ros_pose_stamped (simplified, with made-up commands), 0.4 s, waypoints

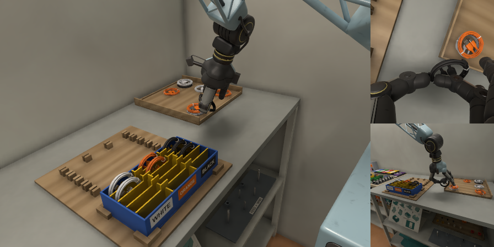R 643 -139 957, 34 1 -94, 37 -92 12, 5, tips 0 -16 158, 30 94 176, 0 13 159, -30 98 175. Base. Camera 136 476 1339, 62 -62 -49, -73 -68 -5
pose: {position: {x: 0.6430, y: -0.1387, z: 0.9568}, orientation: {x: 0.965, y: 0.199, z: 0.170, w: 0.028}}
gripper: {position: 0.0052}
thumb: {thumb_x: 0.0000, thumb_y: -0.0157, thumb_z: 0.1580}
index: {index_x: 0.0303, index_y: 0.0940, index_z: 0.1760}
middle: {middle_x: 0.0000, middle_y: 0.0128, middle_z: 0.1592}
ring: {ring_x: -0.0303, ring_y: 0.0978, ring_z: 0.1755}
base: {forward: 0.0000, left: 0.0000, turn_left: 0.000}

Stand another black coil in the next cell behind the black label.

pose: {position: {x: 0.5840, y: -0.0784, z: 0.9564}, orientation: {x: 0.883, y: 0.383, z: 0.267, w: -0.053}}
gripper: {position: 0.0000}
thumb: {thumb_x: 0.0000, thumb_y: -0.0093, thumb_z: 0.1544}
index: {index_x: 0.0303, index_y: 0.0948, index_z: 0.1757}
middle: {middle_x: 0.0000, middle_y: 0.0024, middle_z: 0.1532}
ring: {ring_x: -0.0303, ring_y: 0.0979, ring_z: 0.1754}
